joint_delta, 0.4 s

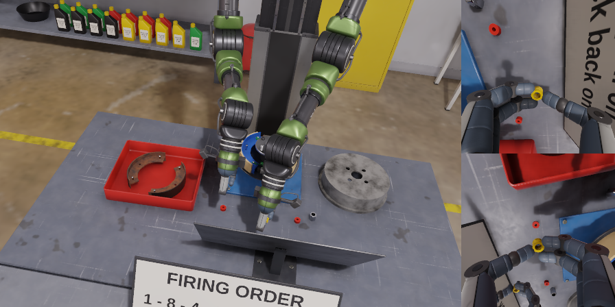R joints -13 15 77 -12 -58 -159, 604 -115 957, -7 1 -100, -99 8 7, 7, tips 0 -13 129, 12 14 131, -12 7 130. L joints -20 38 33 -8 -35 -166, 678 9 919, -6 0 -100, 98 -20 -6, 7, tips 0 14 129, 12 -13 131, -12 -7 130. Torso joints 821. Base. Camera 1408 -45 1821, -74 -6 -67, -15 99 7

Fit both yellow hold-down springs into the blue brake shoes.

R498494537503470495498t500501499i500498499m500501500 L500470587509444488498t500498499i500501500m500500500 B500500500
